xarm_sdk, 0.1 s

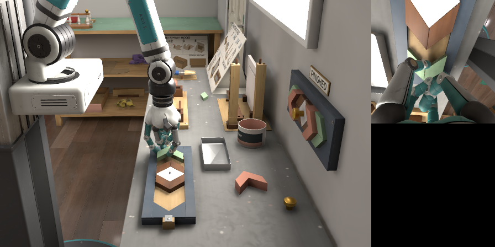R 383 -60 43, 0 0 -100, -71 71 -1, 28, tips 0 -22 148, -21 7 88, 13 18 147, -13 18 147, 14 5 113. Base. Camera 437 -1163 622, 1 91 -41, 100 -1 0
arm.set_servo_cartesian([383.3, -59.7, 43.3, -179.7, -0.1, -134.9])
arm.set_gripper_position(149)
arm.move_thumb(0.0, -21.9, 147.6)
arm.move_index(-21.5, 7.3, 87.5)
arm.move_middle(12.5, 17.7, 147.3)
arm.move_ring(-13.0, 17.6, 147.4)
arm.move_little(14.2, 4.8, 113.0)
base.move(0.0, 0.0, 0.0)

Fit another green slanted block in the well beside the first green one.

arm.set_servo_cartesian([384.4, -59.5, 39.9, -179.7, -0.1, -134.9])
arm.set_gripper_position(65)
arm.move_thumb(0.0, -16.6, 144.9)
arm.move_index(-20.5, 7.0, 91.7)
arm.move_middle(12.3, 14.8, 146.3)
arm.move_ring(-12.2, 13.8, 146.0)
arm.move_little(16.7, 5.5, 108.6)
